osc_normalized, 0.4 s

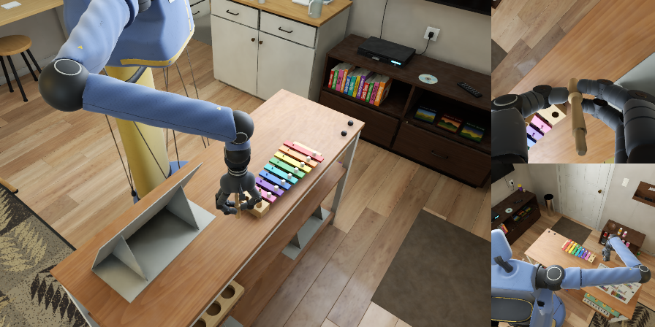R 535 -682 140, 0 -1 -100, -95 -31 0, 8, tips 0 -17 158, 15 14 160, -15 13 160. Base. Camera 700 -1465 1131, -13 71 -70, 98 18 1

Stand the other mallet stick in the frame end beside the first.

[0.030, 0.525, 0.155, 0.000, 0.000, 0.000, 1.00, 0.000, 0.000, 0.000, 0.000, 0.000, 0.000, 0.000, 0.000, 0.000, 0.000, 0.000, 0.000]
